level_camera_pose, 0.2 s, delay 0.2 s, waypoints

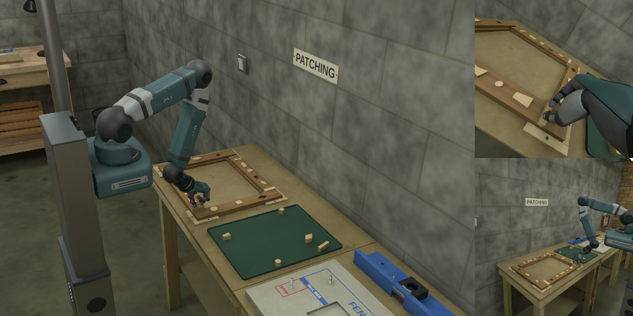R -149 1025 1608, -9 97 21, 90 -1 45, 4, tips 15 33 125, 16 61 126, 6 43 74. Base. Camera 1073, 0 46 89, 100 0 0
R463756652491597521590499545004t500500500i500500500m500500500 B500500500

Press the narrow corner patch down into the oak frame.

R463758652490597520590500544006i499501499
